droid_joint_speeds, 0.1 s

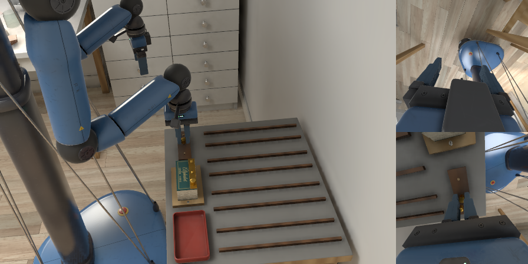R joints -24 -12 116 0 -104 -53, 331 -103 36, 0 0 -100, -97 23 0, 14. L joints 18 -21 133 0 -111 -18, 281 280 90, 0 0 -100, 0 -100 0, 94. Torso joints 720. Base. Camera 143 -1017 880, 19 73 -66, 95 -29 -5

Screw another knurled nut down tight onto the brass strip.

[0.21, -0.01, 0.44, 0.00, -0.42, -0.21, 0.87, 0.00, 0.00, 0.00, 0.00, 0.00, 0.00, 0.00, 0.000, 0.000, 0.000, 0.00]
